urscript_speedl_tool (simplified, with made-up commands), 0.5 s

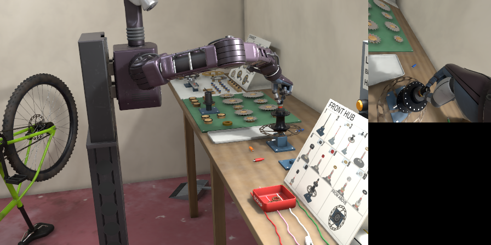R 333 487 1730, 0 100 0, 80 0 60, 2, tips 10 29 103, 14 50 104, 6 37 56, -8 34 51, -17 33 46. Base. Camera 673, -2 30 95, 100 6 0

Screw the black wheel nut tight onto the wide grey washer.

speedl(in_tool([-0.002, 0.001, 0.000, 0.00, 0.01, 0.73]), a=5)
rq_move(255)
set_thumb([0.003, 0.002, 0.000])
set_index([0.000, 0.000, 0.000])
set_middle([0.000, 0.000, -0.003])
set_ring([-0.002, 0.000, -0.005])
set_little([0.000, 0.003, -0.005])
set_base([0.000, 0.000, 0.000])
